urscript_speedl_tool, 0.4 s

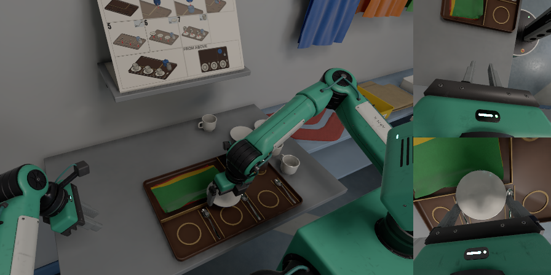R 117 707 543, -9 98 15, 88 1 47, 110. L -229 618 381, 43 87 23, 47 1 -88, 30. Base. Camera 774, 5 65 75, 100 -8 0

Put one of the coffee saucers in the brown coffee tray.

speedl(in_tool([-0.119, 0.006, 0.007, 0.00, 0.00, 0.00]), a=5) # right
rq_move(7) # right
speedl(in_tool([0.000, 0.001, 0.000, 0.00, 0.00, 0.00]), a=5) # left
rq_move(186) # left
set_base([0.000, 0.000, 0.000])
